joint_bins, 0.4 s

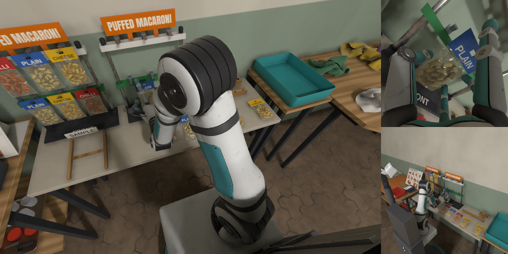R joints -25 24 137 27 -73 81, 627 147 144, 100 0 0, 0 -100 0, 82, tips 0 -49 146, 101 -32 139, 29 40 146, -29 40 146, -104 -34 137. Torso joints 461. Base. Camera 12 163 680, 57 -20 -79, -33 -94 0

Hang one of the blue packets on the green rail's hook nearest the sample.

119 131 121 138 130 123 109 128 128 128 128 128 128 128 128 128 128 128 128 128 128 128 128 128 128 128
